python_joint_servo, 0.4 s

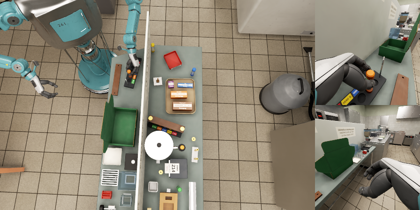R joints 11 86 -38 137 14 -39 122, 402 -267 242, 27 58 -77, 91 -42 0, 33, tips 15 23 124, 23 71 126, 6 71 125. L joints 5 44 -33 109 15 -36 85, 447 195 92, 22 -62 -76, -93 -37 3, 18, tips 15 -28 124, 24 -60 126, 6 -63 125. Torso joints 409. Base. Camera 1059 82 1504, -22 12 -97, 47 88 0
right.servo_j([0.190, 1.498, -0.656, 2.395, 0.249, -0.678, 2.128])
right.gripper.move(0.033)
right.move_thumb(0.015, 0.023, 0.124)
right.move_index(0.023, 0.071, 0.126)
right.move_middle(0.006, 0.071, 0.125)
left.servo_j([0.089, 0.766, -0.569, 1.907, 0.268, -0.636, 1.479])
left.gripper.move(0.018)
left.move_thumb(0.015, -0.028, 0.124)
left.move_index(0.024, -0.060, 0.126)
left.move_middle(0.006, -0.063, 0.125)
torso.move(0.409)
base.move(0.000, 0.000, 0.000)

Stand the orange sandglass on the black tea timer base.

left.gripper.move(0.033)
left.move_thumb(0.015, -0.020, 0.125)
left.move_index(0.024, -0.071, 0.126)
left.move_middle(0.006, -0.071, 0.125)
